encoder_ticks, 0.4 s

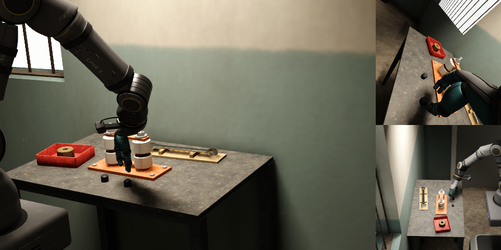R joints 33 16 7 124 53 44 -117, 416 -58 854, 0 0 -100, 65 76 0, 30, tips 13 18 104, 20 61 105, 6 61 105. Torso joints 492. Base. Camera -609 -860 1319, 82 50 -28, 51 -86 -6
2426,2226,2132,3460,2656,2545,722,30,13,18,104,20,61,105,6,61,105,492,0,0,2048

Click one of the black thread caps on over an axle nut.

2429,2242,2134,3463,2667,2531,703,31,12,18,104,20,62,105,5,61,105,492,0,0,2048
